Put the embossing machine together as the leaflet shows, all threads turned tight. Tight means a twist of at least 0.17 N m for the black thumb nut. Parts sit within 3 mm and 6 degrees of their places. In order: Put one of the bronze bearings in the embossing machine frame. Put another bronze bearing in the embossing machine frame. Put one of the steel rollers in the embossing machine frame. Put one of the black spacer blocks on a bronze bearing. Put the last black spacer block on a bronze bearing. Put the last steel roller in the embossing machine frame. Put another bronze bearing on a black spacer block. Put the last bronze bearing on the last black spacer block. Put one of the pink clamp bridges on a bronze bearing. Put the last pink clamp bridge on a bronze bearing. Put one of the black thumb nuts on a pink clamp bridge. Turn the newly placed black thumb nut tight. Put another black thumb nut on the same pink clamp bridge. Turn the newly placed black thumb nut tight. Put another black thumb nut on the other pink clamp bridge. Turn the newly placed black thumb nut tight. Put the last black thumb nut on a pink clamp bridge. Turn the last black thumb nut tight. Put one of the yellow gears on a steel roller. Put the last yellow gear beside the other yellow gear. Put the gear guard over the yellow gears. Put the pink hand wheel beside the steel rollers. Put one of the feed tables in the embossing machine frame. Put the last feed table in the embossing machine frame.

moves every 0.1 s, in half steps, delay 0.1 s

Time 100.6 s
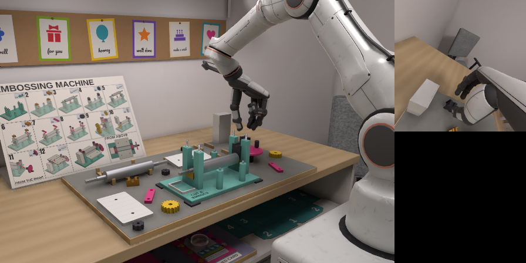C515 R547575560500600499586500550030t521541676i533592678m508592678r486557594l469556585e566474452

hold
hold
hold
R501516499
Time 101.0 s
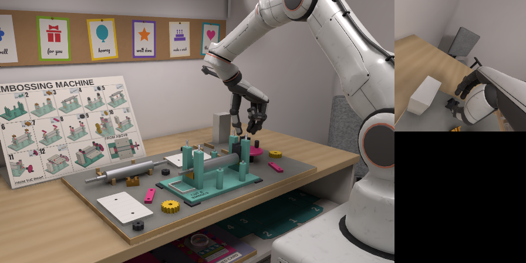C515 R547577560500600500587500550030t521541676i533592678m508592678r486557594l469556585e565474453

R501532499
R500534497
R500526497
R501514499
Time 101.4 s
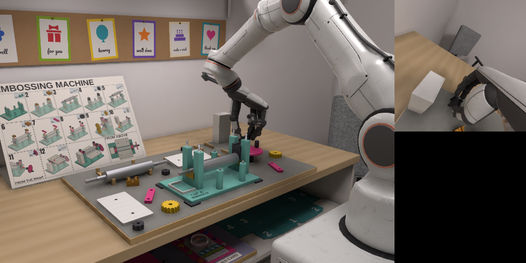C515 R547583559500600500587500550030t521541676i533592678m508592678r486557594l469556585e564476454

R501502499
hold
Rt500501501i500496500m501497500
Rt500504501i500494500m501495500
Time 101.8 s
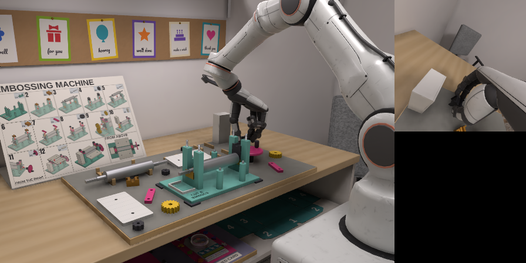C515 R547584559500600500587500550030t521541676i533592678m508592678r486557594l469556585e564477455

Ri500494500m500495500
Rt500506500i500494500m500495500
Rt500506500i500494500m500495500
Rt500502499i500498499m500499499
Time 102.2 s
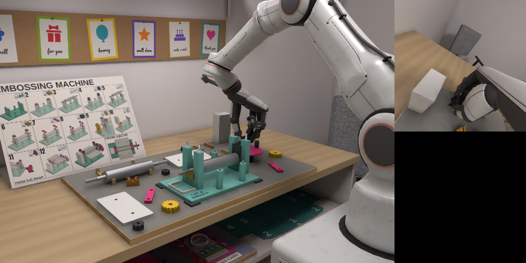C515 R547584559500600500587500550021t521544677i534586679m509587678r486557594l469556585e564477454

Rt501509497i499496498m500497498r500500499l501500498
Rt502517495i499493497m499494497r500500496l501500496
Rt502521494i499491497m499492497
Ri499490497r500500496l501501496
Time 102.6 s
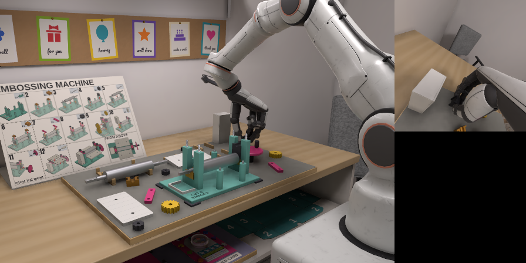C515 R547584559500600500587500550018t521546677i534585678m509586678r486557591l470556582e564477455

Rm500491496r500500496l501501496
Ri498490497r500500496
Rr500501496l500501497
R501494499r500501496l500501497
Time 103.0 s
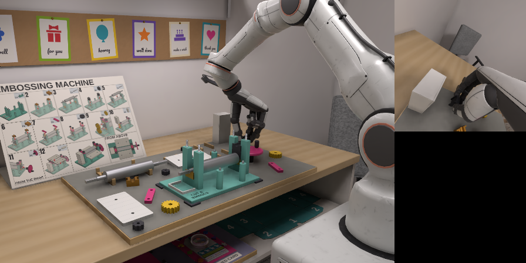C515 R547584559500600500587500550018t521546677i534585678m509586678r486557586l470557578e564477455

R501472499500498500500
R501446499r499501496l500501497
R501420499500498500500
R500408497
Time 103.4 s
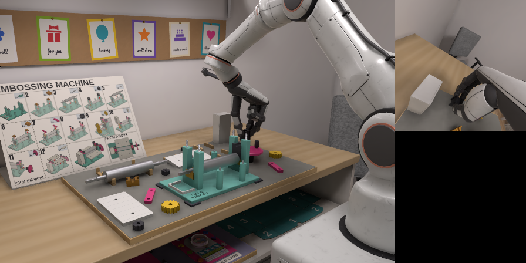C515 R547577560500600500586500551018t521546677i534585678m509586677r486558582l470558574e565475453

R496398490500496500500t503519494r500502498l500501498
R491402479
R480416456500496500500
R469436433r499502499
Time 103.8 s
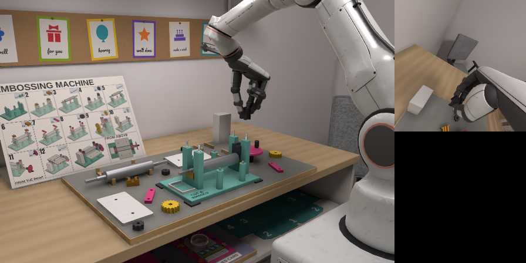C515 R546555557500600501585500553018t521547677i534585678m510586677r486560579l469560572e568468446

R462456417499496499500
R458472410497496500500
R455484407497496500500
R455490404
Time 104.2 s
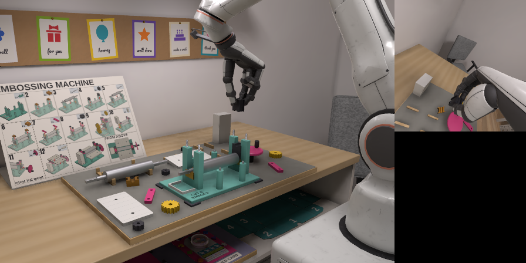C515 R537546538500600501583500556018t521547677i534585678m510586677r485561579l469560572e569460433

R455496404499496501500
R455500404499496501500
R455500404497496500500
R455500404497496500500
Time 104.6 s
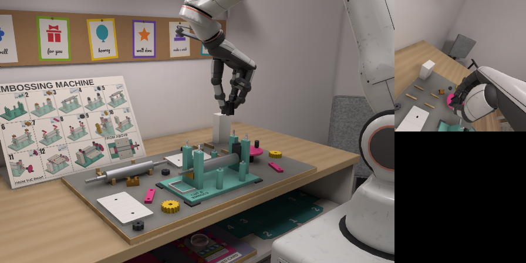C515 R526545518500600501582499558018t521547677i534585678m510586677r485561579l469560572e571454421

R455500404497496500500
R455502407
R455502404497498500500
R454504403497496500500
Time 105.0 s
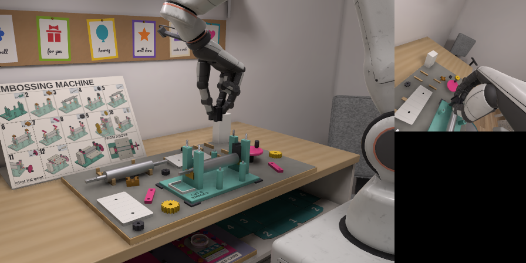C515 R516545497500600501580499560018t521547677i534585678m510586677r485561579l469560572e572452413

R455504404497496500500
R457508406497496500500
R458516413
R463526421496496501500
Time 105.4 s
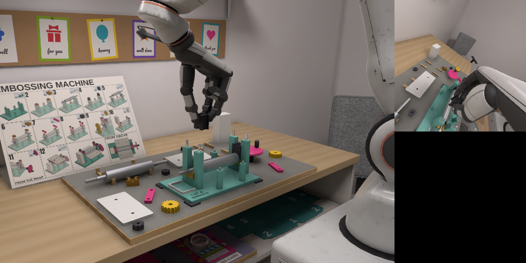C515 R506546477501600502578498562018t521547677i534585678m510586677r485561579l469560572e572451407

R480538456
R496544487
R503532500
hold
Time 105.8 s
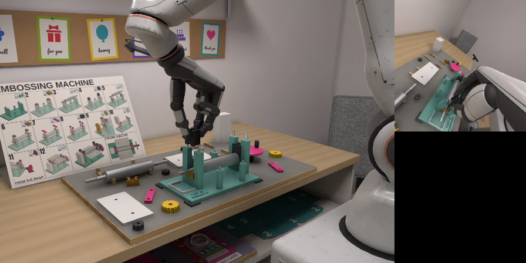C515 R502554468501600500577499563018t521547677i534585678m510586677r485561579l469560572e569452406

hold
hold
hold
R501500499503502500500
R501502499
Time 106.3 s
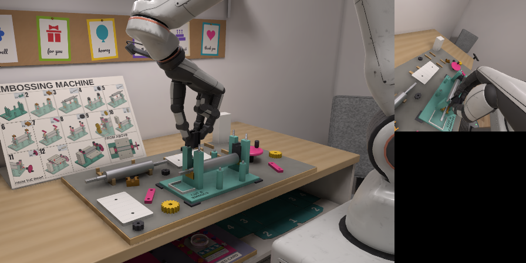C515 R502555468500600500577500564018t521547677i534585678m510586677r485561579l469560572e569452406

R501506499501502499500
R503510500
R503510500
R503508500
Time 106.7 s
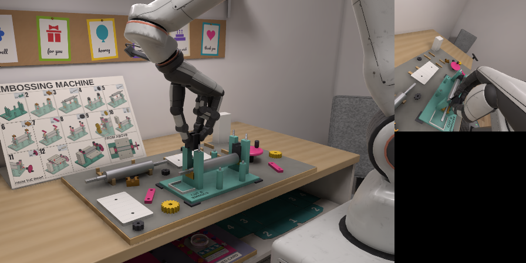C515 R502556468501600501578498562018t521547677i534585678m510586677r485561579l469560572e567452407

R503504500
hold
hold
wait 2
R501516499
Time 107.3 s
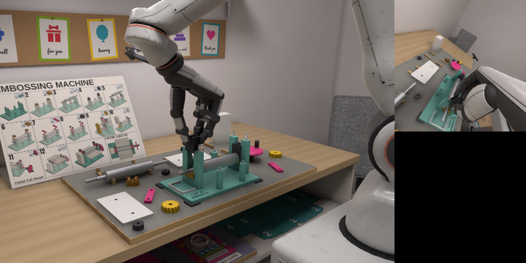C515 R502558468501600501578498562018t521547677i534585678m510586677r485561579l469560572e567452407

R501536499
R503548500
R503546500
R501534501
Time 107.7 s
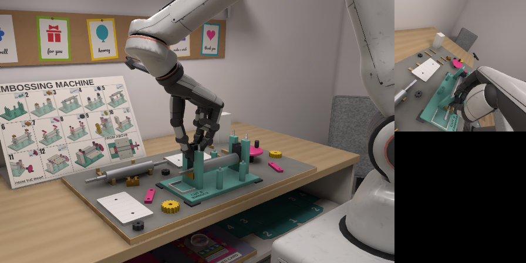C515 R502565468501600501578498562018t521547677i534585678m510586677r485561579l469560572e564453408

R503524500
R503510500
hold
hold
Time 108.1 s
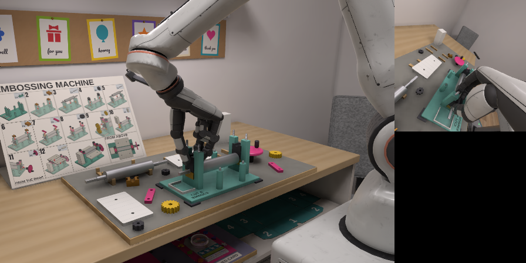C515 R502571468501600501578498562018t521547677i534585678m510586677r485561579l469560572e562455409

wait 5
Rt501509497i499494498m499496498
Rt501500500i500499500m500499500
Rt500499500i500501500m500501500
Rt500499500i500502500m500502500
R501498501t500499500i500503500m500502500
Rt500498500i500503500m500503500
R503498500t500495500i500506500m500505500r500498505l501498505
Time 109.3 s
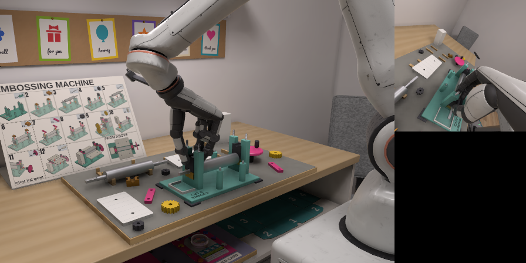C515 R502571468501600501578499562023t521544677i534588678m509588678r485561579l469560572e562454409

Rt500496500i500504500m500504500l500498504
Rt500498500r500497510l501497508
Rl500499505
Rr500500505l500500505
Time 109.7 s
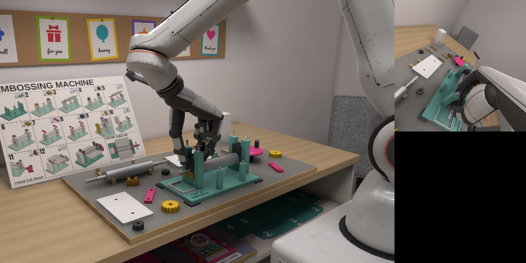C515 R502570468501600501578499562031t521540677i534592678m509593678r486558585l469557577e562454409

Rr500500503l501500502
Rr500500503l501500502
Rr500500503l501500502
Rr500500502l500500502
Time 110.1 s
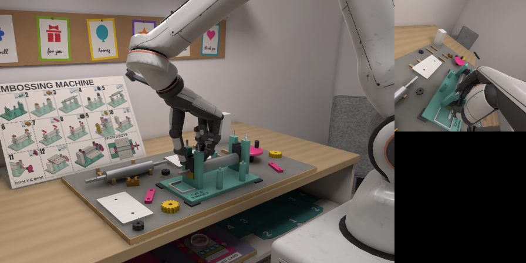C515 R502570468501600501578499562031t521540677i534592678m509593678r486558591l469557582e562454409

hold
R503486500500498500500t500498500i500502500m500502500r500499501l501499501
R503462500500496500500l501499501
R500436500500484503500
